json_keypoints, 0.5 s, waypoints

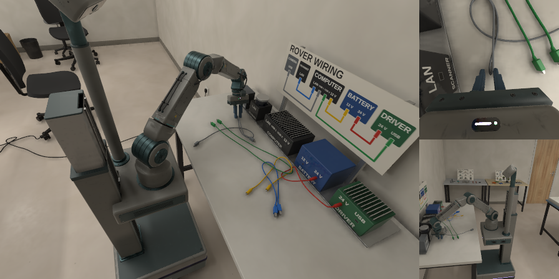R 583 220 822, -4 -34 -94, -99 11 1, 18. Base. Camera 21 -631 1540, 31 67 -67, 92 -38 4
{"arm": {"points": [588.2, 261.3, 935.0, 601.9, 218.2, 822.3, 564.3, 222.3, 822.5]}, "base": [0.0, 0.0, 0.000]}

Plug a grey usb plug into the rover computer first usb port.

{"arm": {"points": [588.0, 260.8, 967.1, 601.7, 217.9, 854.3, 564.1, 222.0, 854.5]}}
